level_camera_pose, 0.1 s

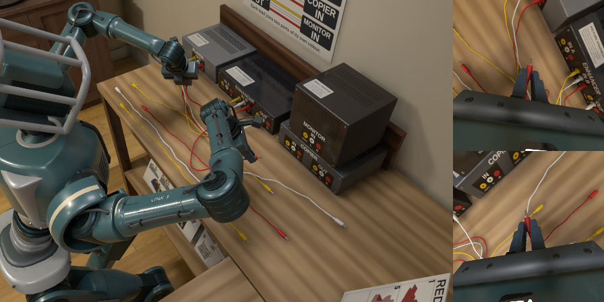R 84 866 781, 49 87 8, 15 1 -99, 10. L -122 860 1117, 13 86 49, 99 -8 -11, 11. Base. Camera 993, 1 73 68, 100 -2 0
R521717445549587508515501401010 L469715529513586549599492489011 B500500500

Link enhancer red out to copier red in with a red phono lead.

R529715449548586516530501405000 L482714520524586545595489470000
